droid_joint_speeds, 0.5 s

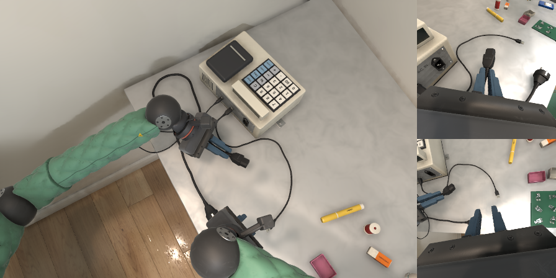R joints 87 61 -77 136 -111 108 107, 609 -290 170, 37 -28 -89, -61 -80 0, 24. L joints 56 12 -52 87 -91 73 -50, 798 -206 62, -15 -79 -59, -96 25 -9, 8. Torso joints 545. Camera 528 -223 1005, 30 7 -95, 21 -98 0

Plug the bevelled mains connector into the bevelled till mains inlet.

[0.00, 0.00, 0.00, 0.00, 0.00, 0.00, 0.00, 0.78, -0.16, 0.05, 0.12, 0.14, -0.18, -0.27, 1.09, 1.00, -0.001]
